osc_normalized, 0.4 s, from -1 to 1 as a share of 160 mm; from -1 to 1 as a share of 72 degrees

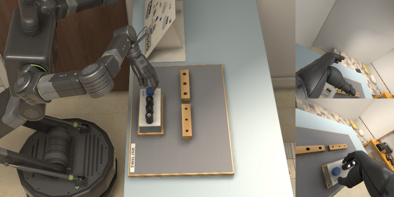R 488 -127 145, -1 -2 -100, 61 -79 1, 46, tips 15 16 125, 23 77 125, 6 78 126, -10 40 66, -22 39 59. L 573 215 415, 20 -95 -24, -97 -22 5, 96, tips 15 12 123, 21 -106 124, 4 -106 125, -13 -107 122, -28 -104 102. Base. Camera 559 -1422 1637, -4 63 -77, 100 -2 -7

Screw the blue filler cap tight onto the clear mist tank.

[-0.169, 0.012, 0.169, -0.093, 0.074, 0.174, -0.09, 0.000, 0.000, 0.000, 0.000, 0.000, 0.000, 0.000, 0.000, 0.000, 0.000, 0.000, 0.000, 0.000, 0.000, 0.000, 0.000, 0.000, 0.000, 0.000, 0.000, 0.000, -1.00, 0.000, 0.000, 0.000, 0.000, 0.000, 0.000, 0.000, 0.000, 0.000, 0.000, 0.000, 0.000, 0.000, 0.000, 0.000, 0.000, 0.000, 0.000]
